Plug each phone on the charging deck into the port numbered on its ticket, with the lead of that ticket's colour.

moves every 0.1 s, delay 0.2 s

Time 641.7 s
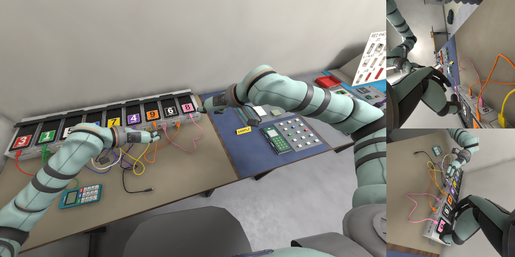C555 R518592332502591542400500503013t514521591i514558592m505536562e610563296 L464610321512569571401505512011t514477590i515443591m505463562e394604241 E491546

B501514481
hold
hold
hold
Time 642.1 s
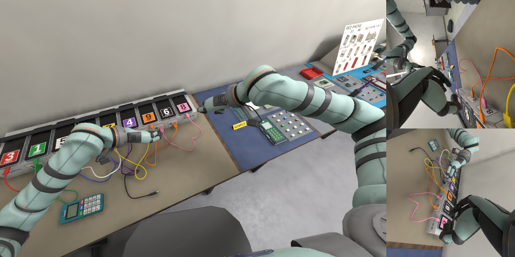C555 R518592332502591542400500503013t514521591i514558592m505536562e610563293 L464610321512569571401505512011t514477590i515443591m505463562e393604243 E491546

hold
hold
L499499495498503500500
L500500490496507501500
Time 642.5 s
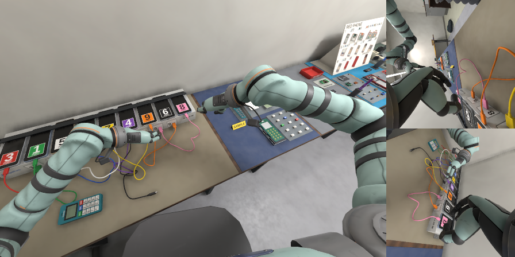C555 R517592332501591542400500503013t514521591i514558592m505536562e608563293 L463610321512569571401505512011t514477590i515443591m505463562e391604242 E491546

L501501484493513502500
L502503477490519503500
L502504472487524505500
L502504468485527507500
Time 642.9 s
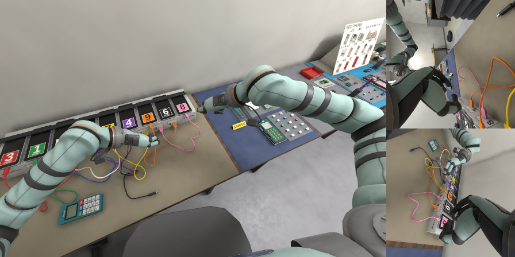C555 R518592332501591542400500503013t514521591i514558592m505536562e609563293 L464611315520575563404505526011t514477590i515443591m505463562e388600244 E491546

L503504466485528509500e496479524
L504505465486529510500
L504505466488529512500
L505505466489529514500
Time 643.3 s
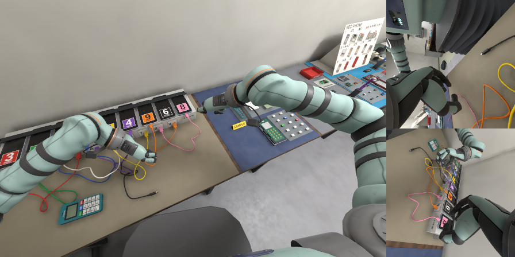C555 R518592332502591542400500503013t514521591i514558592m505536562e609563293 L466614300531588536421503561011t514477590i515443591m505463562e384590251 E491546

L505505466491529514500
L505507467493527514500
L504510472495522513500
L503513479496517510500
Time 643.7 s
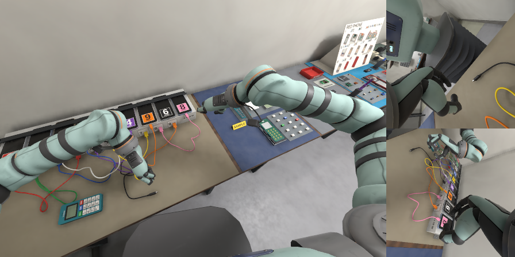C555 R518592332502591542400500503013t514521591i514558592m505536562e609563293 L467617285522597511453501588011t514477590i515443591m505463562e387582264 E491546

L502518486498511506500
L501521493499506503500
L500521497
L500518498
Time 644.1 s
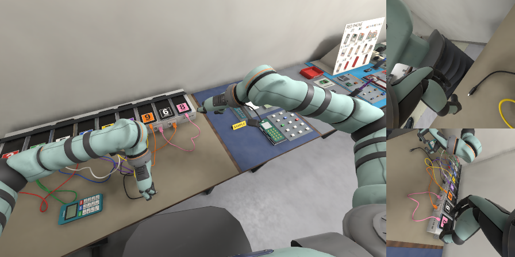C555 R518592332501591542400500503013t514521591i514558592m505536562e608563293 L468625277511599503473500596012t514477590i515443591m505463562e393582271 E491546

L500513499
L500508499
hold
hold
